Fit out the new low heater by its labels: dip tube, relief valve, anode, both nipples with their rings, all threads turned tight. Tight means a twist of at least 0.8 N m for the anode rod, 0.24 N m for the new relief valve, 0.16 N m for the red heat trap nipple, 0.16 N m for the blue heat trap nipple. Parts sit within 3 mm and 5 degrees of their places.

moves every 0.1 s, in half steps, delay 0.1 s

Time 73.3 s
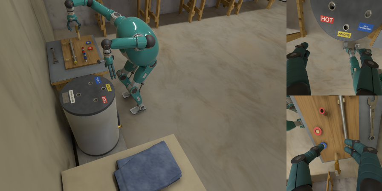C547 R341743700500600500401500483052t500465645i512534646m488534646e371703766 L440743546500600500454500589126t500575645i512426647m488426647e513689563

B496464483
B496466484
B496468485
B497470486
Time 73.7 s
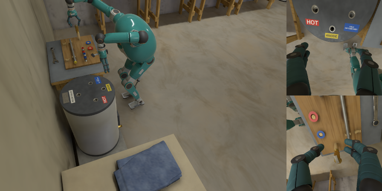C547 R337743724500600500401500488052t500465645i512534646m488534646e370703786 L426743565500600500459500591126t500575645i512426647m488426647e501689576

B497473488
B497476489
B498479490
B498483492
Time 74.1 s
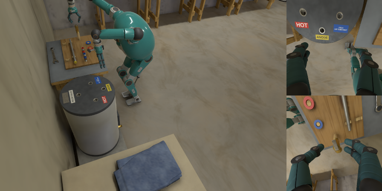C547 R334742738500600500400500491052t500465645i512534646m488534646e370703801 L419743576500600500462500592126t500575645i512426647m488426647e493689586

B498487494
B499491496
B500495498
hold
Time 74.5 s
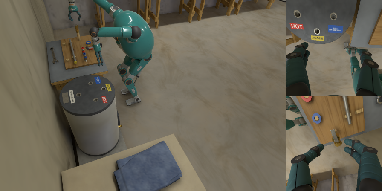C547 R333743744500600500400500493052t500465645i512534646m488534646e370703806 L416743581500600500463500593126t500575645i512426647m488426647e490689590

hold
hold
hold
hold
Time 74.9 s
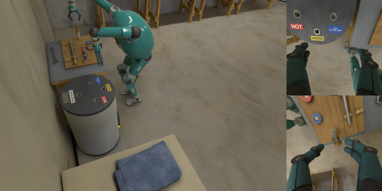C547 R334742743500600500400500493052t500465645i512534646m488534646e369703806 L417743580500600500463500593126t500575645i512426647m488426647e490689590

hold
hold
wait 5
R499504502500502500500
R497508503
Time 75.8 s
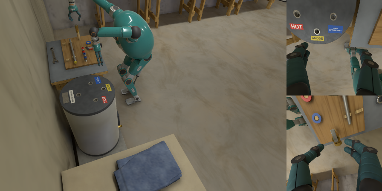C547 R333743744500600500400500494052t500465645i512534646m488534646e369703806 L416743580500600500463500593126t500575645i512426647m488426647e490689590

R495520502500502500500
R495532502500504500500
R499544502
R499550502
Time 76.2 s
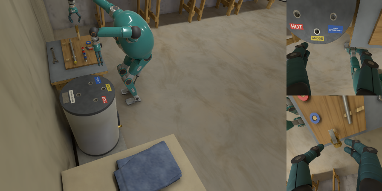C547 R333749744500600500400500495052t500465645i512534646m488534646e369705808 L416743580500600500463500593126t500575645i512426647m488426647e490689590

R499546502
R500536500
R500524500
R498512499
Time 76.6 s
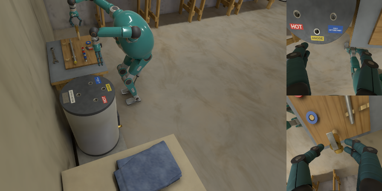C547 R333758744500600500400500495052t500465645i512534646m488534646e369708809 L416743580500600500463500593126t500575645i512426647m488426647e490689590

hold
hold
Rt500504500i500496500m500496500
Rt500511500i500488500m500488500
Rt500511500
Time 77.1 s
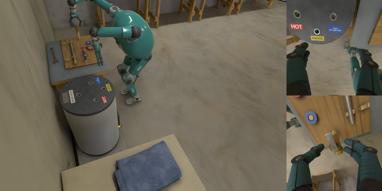C547 R333758744500600500400500495045t500468645i512530646m488530646e369708809 L416743580500600500463500593126t500575645i512426647m488426647e490689590

Rt500511500i500488500m500488500
Rt500511500i500488500m500488500
Rt500511500i500490500m500490500
Rt500505498i500496498m500496498
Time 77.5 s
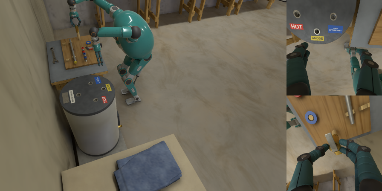C547 R332758744500600500400500495023t500479646i512519648m488519648e369708809 L416743580500600500463500593126t500575645i512426647m488426647e490689590

R502502501t500517492i500488494m500488494
Rt500527485i500479490m500479490
Rt500527485i500478490m500479490
Rt500528485i500476490m500476490
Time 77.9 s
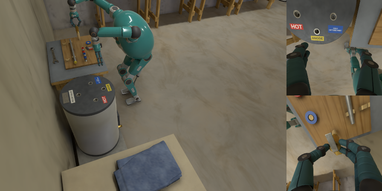C547 R333758744500600500400500495020t500481644i512519646m488518646e369708809 L416743580500600500463500593126t500575645i512426647m488426647e490689590

Rt500528486
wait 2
R500494500
R500486500
R501468498
R501450498
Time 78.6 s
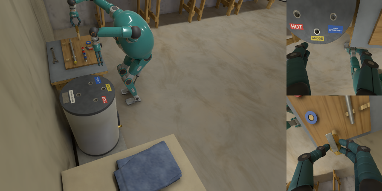C547 R333756744500600500400500495020t500481644i512519646m488518646e369707809 L416743580500600500463500593126t500575645i512426647m488426647e490689590

R500434500
R502430501e501476487
R502430501e501472486
R502432501
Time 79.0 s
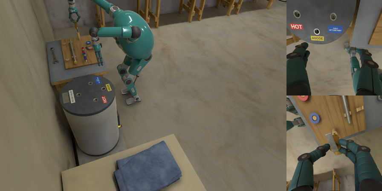C547 R333741744500600500400500495020t500481644i512519646m488518646e370703806 L416743580500600500463500593126t500575645i512426647m488426647e490689590

R500442500500502500500
R501456498500504500500
R501474487500504500500
R498488471500504500500
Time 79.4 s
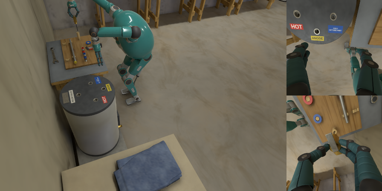C547 R333731744500600499400500497020t500481644i512519646m488518646e369700803 L416743580500600500463500593126t500575645i512426647m488426647e490689590

R497496443500506500500
R496498412500506500500
R496498391500506500500
R495498382500506500500e473484399
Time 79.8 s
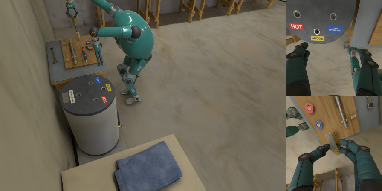C547 R332731729500600500400500501020t500481644i512519646m488518646e363698789 L416743580500600500463500593126t500575645i512426647m488426647e490689590

R495498377499506502500e480484393
R497498378499506502500e488488390
R496500380
R495500382499504502500
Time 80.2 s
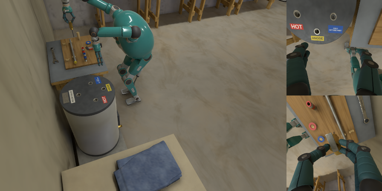C547 R331731699500600500400500506020t500481644i512519646m488518646e360696764 L416743580500600500463500593126t500575645i512426647m488426647e490689590

R496498391499506502500
R498498407
R498498439
R499498470
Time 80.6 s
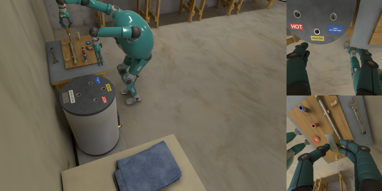C547 R330731680500600500400500508020t500481644i512519646m488518646e363696742 L416743580500600500463500593126t500575645i512426647m488426647e490689590

hold
R498498499
hold
hold
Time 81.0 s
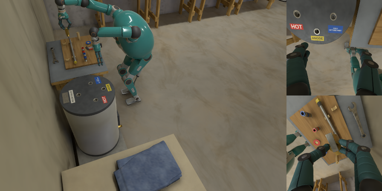C547 R330731677500600500400500509020t500481644i512519646m488518646e363696740 L416743580500600500463500593126t500575645i512426647m488426647e490689590

hold
B500502500
B500504501
B501507501
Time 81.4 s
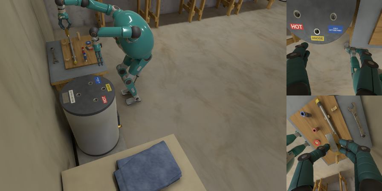C547 R330731676499600499400500508020t500481644i512519646m488518646e364696739 L417743579500600500463500593126t500575645i512426647m488426647e491689589

B501509502
R501498498 B501512502
B501515503
B501518504
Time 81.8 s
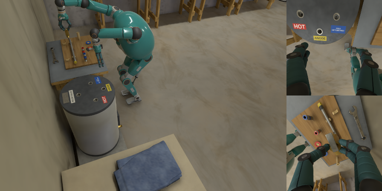C547 R332731669500600499400500507020t500481644i512519646m488518646e365696733 L420743573500600500462500593126t500575645i512426647m488426647e493689584

B502520504
B502522504
B502524504
B502526505
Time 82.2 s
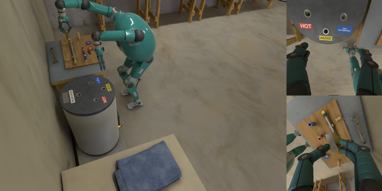C547 R336731658500600499400500506020t500481644i512519646m488518646e368696723 L424743563500600500461500592126t500575645i512426647m488426647e498689575

B502529506
B502531506
B503532506
B503533507
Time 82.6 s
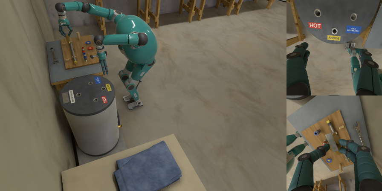C547 R341731644499600500400499505020t500481644i512519646m488518646e372696708 L431743550500600500459500591126t500575645i512426647m488426647e504689563

B503535507
B503536507
B503537507
B503537507
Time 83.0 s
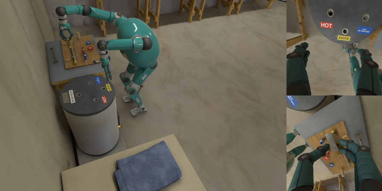C547 R348731623500600500400500502020t500481644i512519646m488518646e377696690 L440743532500600500457500590126t500575645i512426647m488426647e513689548

B503538507
B503539508
B503540508
B503539507
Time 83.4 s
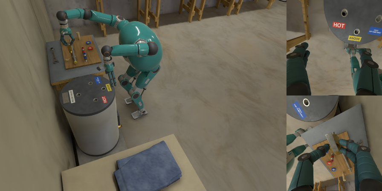C547 R354731606500600500400500500020t500481644i512519646m488518646e383696671 L449743517500600500455500589126t500575645i512426647m488426647e522689532

B503538507
B503538508
B503538508
Rt500527487i500475489 B503538507
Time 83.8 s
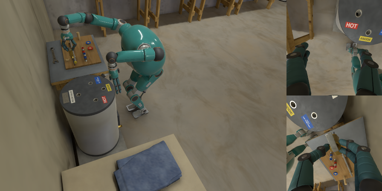C547 R363731585500600500400500497020t500481644i512519646m488518646e389696653 L460743498500600500453500588126t500575645i512426647m488426647e531689517

B502537507
B502535507
B503533506
B503532506
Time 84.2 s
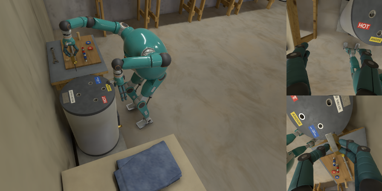C547 R370731570499600500400499496020t500481644i512519646m488518646e395696636 L468743485500600500451500587126t500575645i512426647m488426647e540689503

B503531506
B502529506
B502527505
B502524505
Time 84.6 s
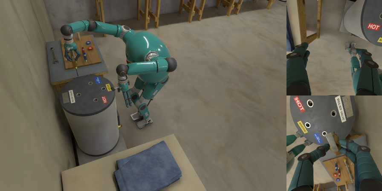C547 R376731555499600500400499494020t500481644i512519646m488518646e400696622 L476743472500600500450500587126t500575645i512426647m488426647e548689492

B502522504
B501520504
B501518503
B501515503
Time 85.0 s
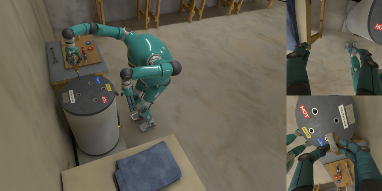C547 R382731545499600500400499493020t500481644i512519646m488518646e404696613 L482743463500600500449500586126t500575645i512426647m488426647e553689484

B501513503
B501510502
B501507501
B501504501
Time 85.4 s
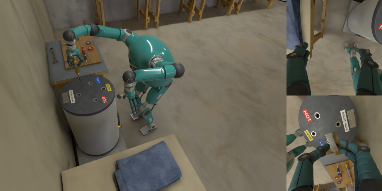C547 R383731540500600500400499492020t500481644i512519646m488518646e406696608 L485743459500600500448500586126t500575645i512426647m488426647e556689480

hold
hold
hold
hold
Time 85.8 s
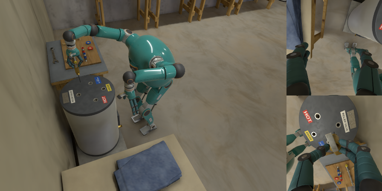C547 R383731540500600499400500492020t500481644i512519646m488518646e406696607 L485743459500600500448500586126t500575645i512426647m488426647e556689480

hold
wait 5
R498502499
R497508497
R491520490
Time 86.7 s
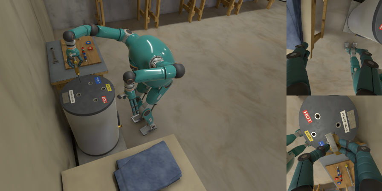C547 R383732540500600499400500492020t500481644i512519646m488518646e406697607 L485743459500600500448500586126t500575645i512426647m488426647e556689480

R485532483502502501500
R482540480
R480544479499502502500
R480546479499502502500
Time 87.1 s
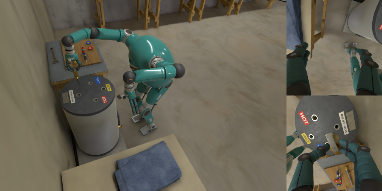C547 R379742535499600500400499493020t500481644i512519646m488518646e407701603 L485743459500600500448500586126t500575645i512426647m488426647e556689480

R480546481
R486542486
R491544490
R495548496
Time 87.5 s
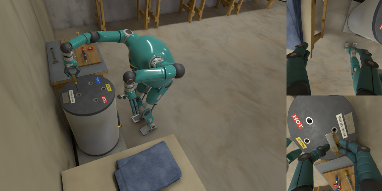C547 R376752532499600500400499494020t500481644i512519646m488518646e407707599 L485743459500600500448500586126t500575645i512426647m488426647e556689480

R499552497499502502500
R500554500e484520513
R500556500500500500500e488520508
R500558500
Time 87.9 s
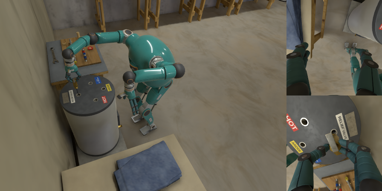C547 R376765532498600500400498494020t500481644i512519646m488518646e404713601 L485743459500600500448500586126t500575645i512426647m488426647e556689480

R500556500
R499548502
R499542502
R500526500
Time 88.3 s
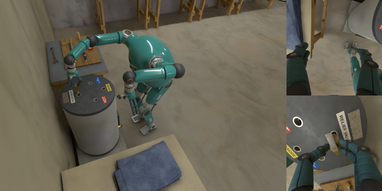C547 R376775532498600500400498494020t500481644i512519646m488518646e402719603 L485743459500600500448500586126t500575645i512426647m488426647e556689480

R503512499
hold
R500500500
hold
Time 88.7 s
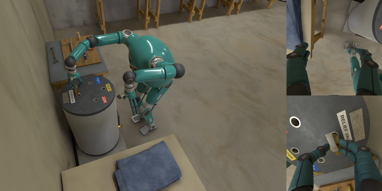C547 R376777532498600500400498494020t500481644i512519646m488518646e401720603 L485743459500600500448500586126t500575645i512426647m488426647e556689480

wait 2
R500498500502500501500
hold
R500502500502500501500
R500508500
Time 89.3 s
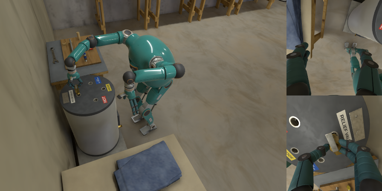C547 R376777532498600501400498494020t500481644i512519646m488518646e402720602 L485743459500600500448500586126t500575645i512426647m488426647e556689480

R500514500
R501516498
R501518498
R500516500
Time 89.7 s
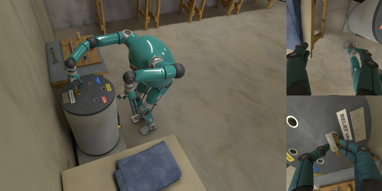C547 R376780532498600501400498494020t500481644i512519646m488518646e402722602 L485743459500600500448500586126t500575645i512426647m488426647e556689480

R500510500
R500504500
hold
hold
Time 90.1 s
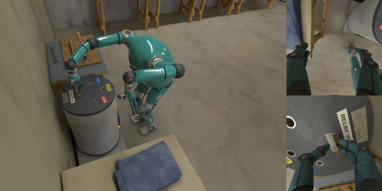C547 R376782532498600501400498494020t500481644i512519646m488518646e402723602 L485743459500600500448500586126t500575645i512426647m488426647e556689480

R500500500t500521491i500481492m500481492
Rt500507498i500493498m500493498
Rt500499500i500501500m500501500
Rt500498500i500502500m500502500
